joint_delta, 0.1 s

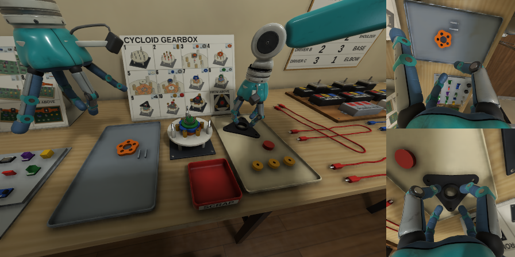R joints 68 51 -81 90 81 -71 39, 487 -248 48, 1 1 -100, 97 25 1, 51, tips 0 -33 123, 32 0 123, 0 32 123, -32 0 123. L joints 76 48 -72 107 -94 87 -54, 427 156 160, 0 0 -100, -61 -79 0, 22, tips 0 18 123, 92 0 112, 0 -18 123, -91 0 113. Torso joints 461. Base. Head -10 38. Camera 162 -15 286, 77 -14 -62, -18 -98 0

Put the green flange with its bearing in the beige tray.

R509499503509504490506501t500501500i501500500m500501500r501500500 L500501500500500500500501i504500496m500501500r496500496 B500500500
